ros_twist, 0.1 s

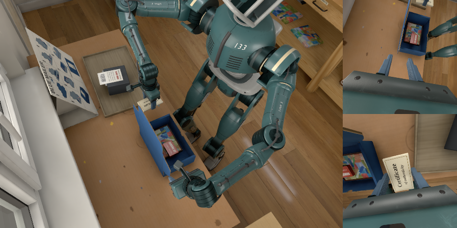R 407 -141 103, 0 1 -100, -19 -98 -1, 60. L 596 227 219, -14 -57 -81, -97 25 -1, 40. Base. Camera 880 406 1156, -40 -35 -85, -72 69 6

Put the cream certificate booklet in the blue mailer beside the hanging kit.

right_twist: {linear: {x: 0.057, y: 0.219, z: -0.011}, angular: {x: 0.00, y: 0.01, z: -0.26}}
right_gripper: {position: 0.056}
left_twist: {linear: {x: 0.000, y: 0.000, z: 0.000}, angular: {x: 0.00, y: 0.00, z: 0.00}}
left_gripper: {position: 0.040}
cmd_vel: {linear: {x: 0.000, y: 0.000}, angular: {z: 0.00}}
